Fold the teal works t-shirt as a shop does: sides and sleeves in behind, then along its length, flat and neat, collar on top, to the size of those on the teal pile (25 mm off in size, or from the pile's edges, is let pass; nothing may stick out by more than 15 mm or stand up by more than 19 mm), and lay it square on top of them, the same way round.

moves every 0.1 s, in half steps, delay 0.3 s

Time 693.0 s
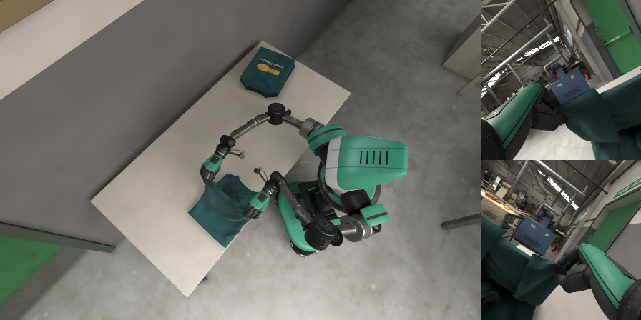C566 R464809352471579446453439436002t516540623i523557626m503557626r487549622l472551609e552802447 L509809313455578458547561564000t513462625i517447626m503449625r488454622l472451609e579750282

R480500478 L479500475 B487491501
R481498481 L480500478 B487491501
R482498479e485494477 L482498479 B487491501
R483498481 L483498481 B488492501
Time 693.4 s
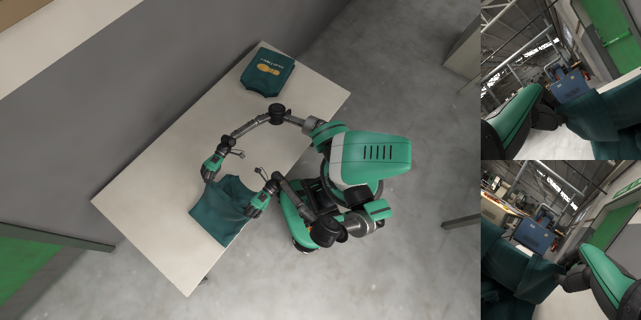C566 R464809353471578445453438437002t516540623i523557626m503557626r487549622l472551609e553803446 L510809314454578458547562563000t513462625i517447626m503449625r488454622l472451609e584751284

R485498484 L485498482 B490493501
R486500484 L487500483e504496495 B491494500
R488500487 L488500485 B492494500
R491498490 L491498490500502500500 B493495501
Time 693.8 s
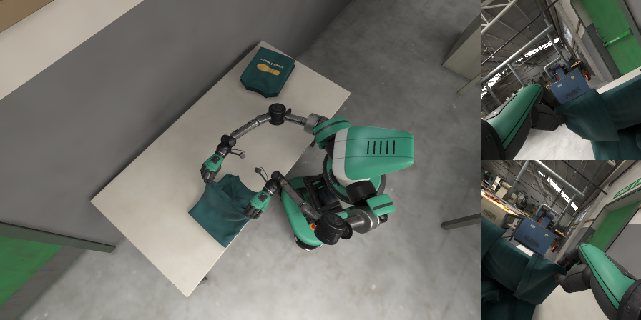C566 R464809353471578445453438437002t516540623i523557626m503557626r487549622l472551609e553802446 L510809314454578458546562563000t513462625i517447626m503449625r488454622l472451609e588752286

R494496494 L494498494 B495497501
R496498494 L496500494 B497498500
hold
hold
